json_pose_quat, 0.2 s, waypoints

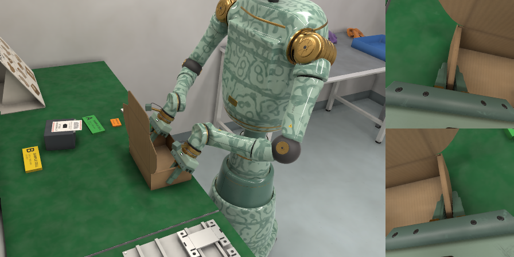R 455 -127 32, 61 -1 -80, -2 -100 0, 12. L 462 110 31, 60 -2 -80, -4 -100 -1, 13. Base. Camera 895 988 880, -43 -73 -54, -88 46 7
{"right": {"position": [0.455, -0.127, 0.032], "rotation": [0.002, 0.948, -0.008, 0.319], "gripper": 0.012}, "left": {"position": [0.462, 0.110, 0.031], "rotation": [0.004, 0.948, -0.020, 0.317], "gripper": 0.013}, "base": [0.000, 0.000, 0.000]}

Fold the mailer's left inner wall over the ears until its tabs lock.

{"right": {"position": [0.452, -0.128, 0.034], "rotation": [0.001, 0.946, -0.013, 0.324], "gripper": 0.000}, "left": {"position": [0.460, 0.106, 0.033], "rotation": [0.006, 0.945, -0.023, 0.326], "gripper": 0.000}}
